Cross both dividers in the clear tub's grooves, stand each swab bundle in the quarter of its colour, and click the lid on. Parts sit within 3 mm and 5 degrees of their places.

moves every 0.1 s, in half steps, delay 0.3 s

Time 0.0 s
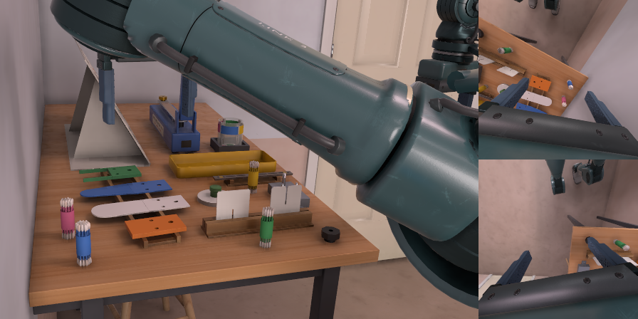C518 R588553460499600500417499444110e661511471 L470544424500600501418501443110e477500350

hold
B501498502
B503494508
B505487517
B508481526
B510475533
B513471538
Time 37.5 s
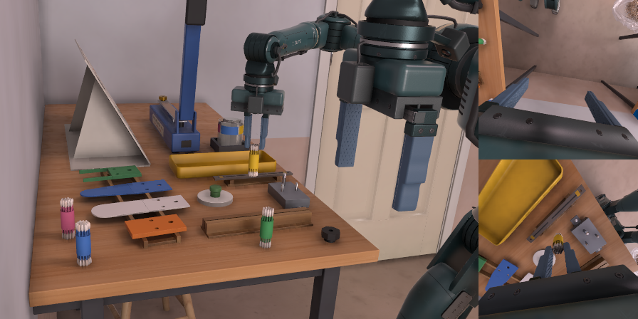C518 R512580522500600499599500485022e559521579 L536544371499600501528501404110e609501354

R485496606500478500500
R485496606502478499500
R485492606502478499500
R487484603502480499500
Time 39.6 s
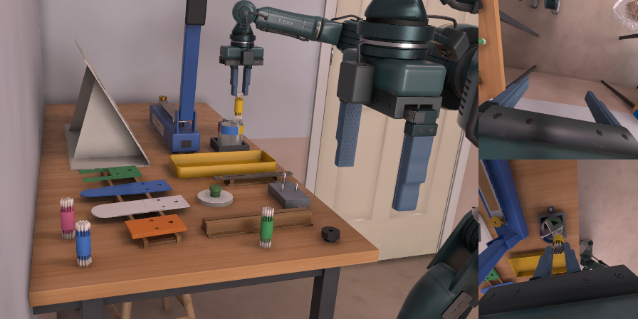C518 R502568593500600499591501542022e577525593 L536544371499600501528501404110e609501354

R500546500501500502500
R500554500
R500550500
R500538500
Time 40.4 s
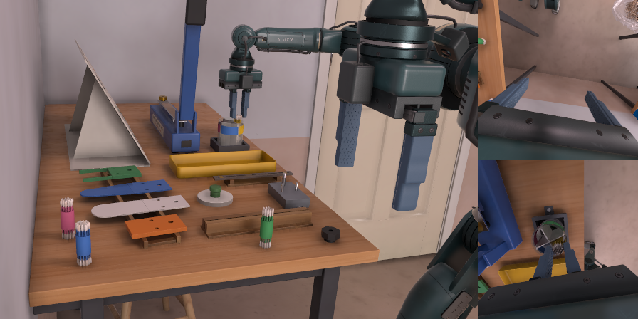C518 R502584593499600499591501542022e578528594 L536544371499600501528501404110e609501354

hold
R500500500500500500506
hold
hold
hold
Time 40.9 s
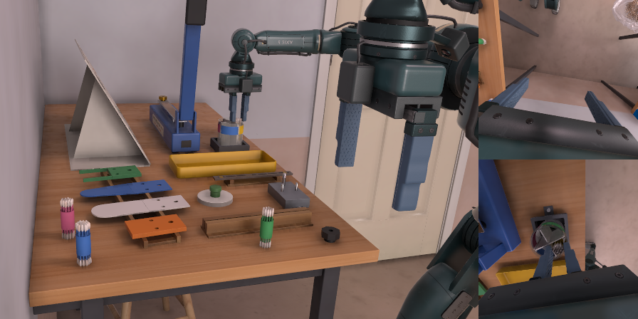C518 R502586593499600500591501542022e578528594 L536544371499600501528501404110e609501354

hold
hold
R502476491500496500514
R504454476500492500500
R507454442500490500500
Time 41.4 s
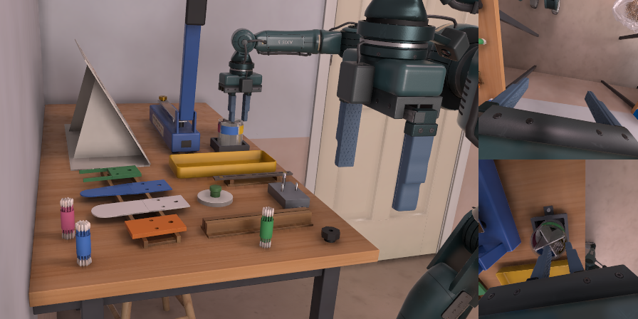C518 R502586593499600500591501542028e578528594 L536544371499600501528501404110e609501354

R513472411500488500500
R516490394500488500500
R517502389499490498500e487490491
R515508390499492498500e480488489
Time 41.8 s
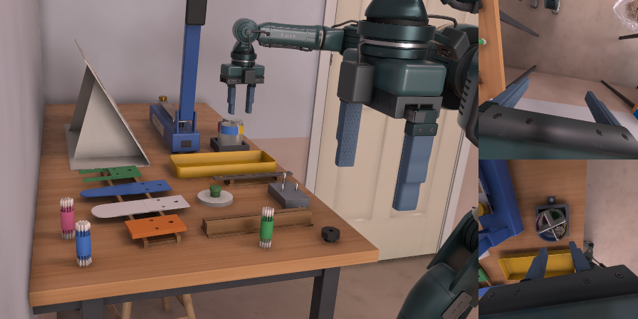C518 R504578584499600500588501547042e579527594 L536544371499600501528501404110e609501354

R515510390500492500500e473490485
R517514389500492500500e470490481
R515514390498492501500e465486477
R513510391498494499500
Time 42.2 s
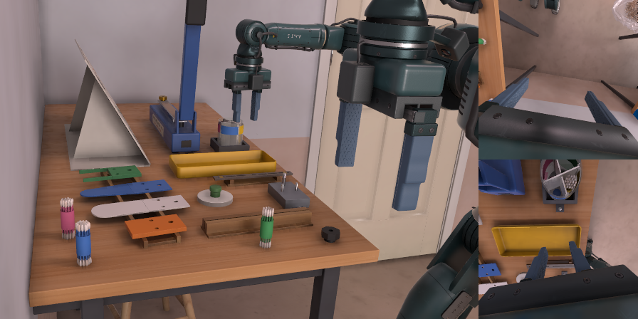C518 R507578561499600500585501553042e576526593 L536544371499600501528501404110e609501354

R513508391499492498500
R513508391500492500500
R513506389498492501500
R511504389498492501500
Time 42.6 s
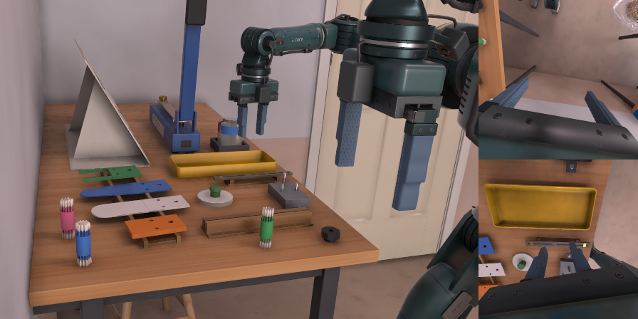C518 R510581537500600500582500558042e569523588 L536544371499600501528501404110e609500354

R511504389500492500500e445484434
R509502390500492500500e447480427
R507498390500492500500e450484423
R507496390500492500500e455486419
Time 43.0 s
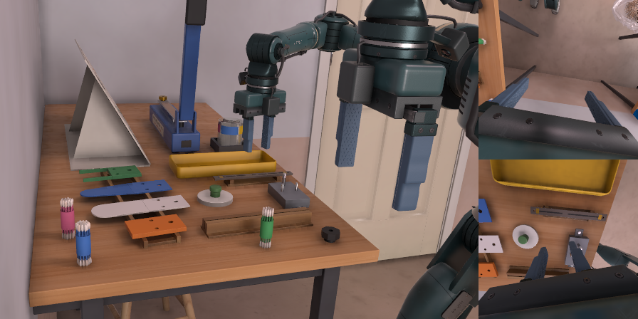C518 R513582513499600500578501563042e557521577 L536544371499600500528501404110e609500354

R507498390500492500500
R507498390498492501500
R507496388498492499500
R505498391500490500500
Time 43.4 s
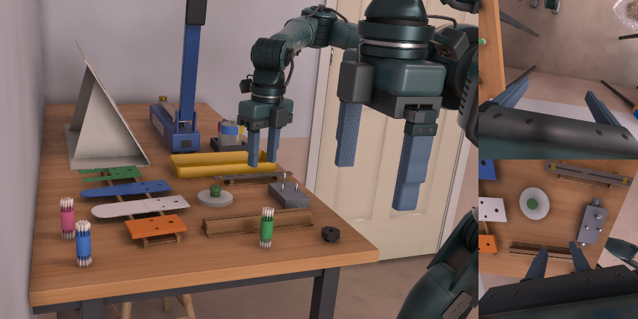C518 R515582490500600501574500567042e546517560 L536544371499600501528501404110e609501354

R505502397500490500500
R504508418500488500500
R504510445498488501500
R501506473
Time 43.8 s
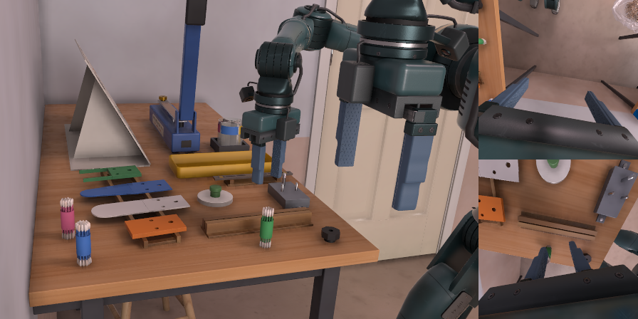C518 R517581466500600501569500572042e539517539 L536544371499600501528501404110e609501354

R500502492
hold
R501500502500500500500
R500502500
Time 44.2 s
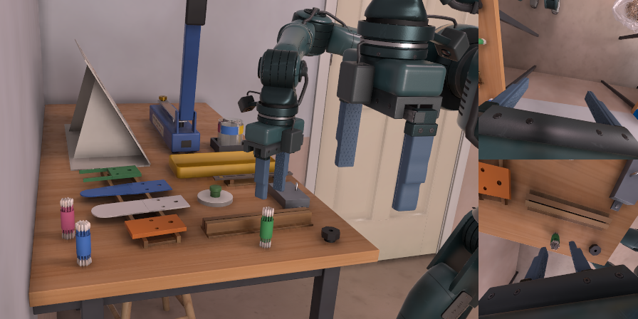C518 R517583455500600500565500576042e538519527 L536544371499600501528501404110e609501354

R498508494
R499514490
R499516490
R499516490
R498518494
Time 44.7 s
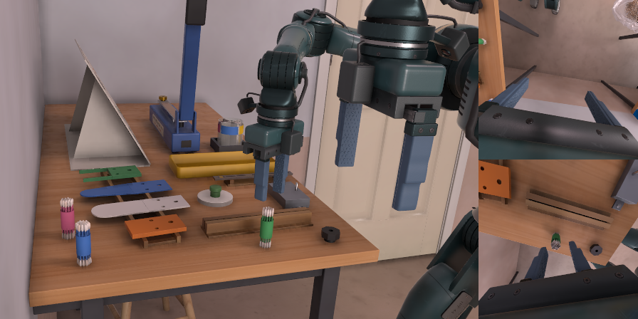C518 R517584455500600500565500576042e537519527 L536544371499600501528501404110e609501354

R499518496
R499518498
R500516500
R500510500
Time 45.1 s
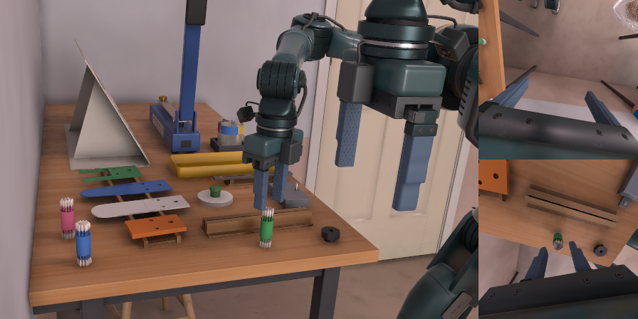C518 R517588453500600500565500576042e537521525 L536544371499600501528501404110e609501354

hold
hold
R501500502500500500478
hold
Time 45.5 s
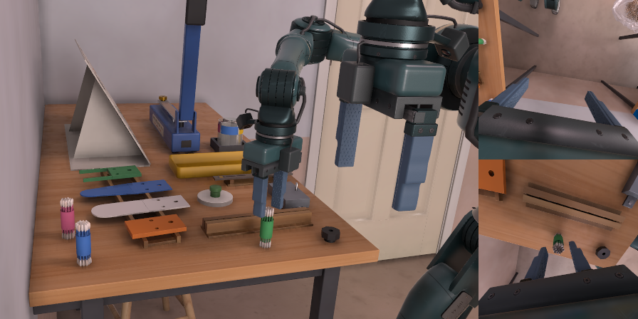C518 R517590453500600500565500576042e537522524 L536544371499600501528501404110e609501354

R500500500
hold
hold
hold
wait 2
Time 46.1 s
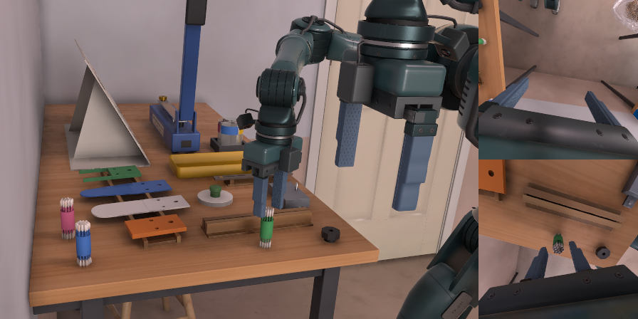C518 R517590453500600500565500576042e537522524 L536544371499600501528501404110e609501354

hold
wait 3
R498472501
R496440499
R495412497500504500500
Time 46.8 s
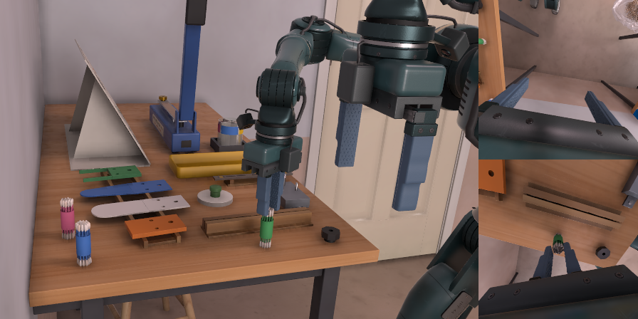C518 R517590453500600500565500576022e537522524 L536544371499600501528501404110e609501354

R496398495500506500500e509448495
R509396489500514500500e512444491
R520412484500520500500e513450486
R519468486500518500500
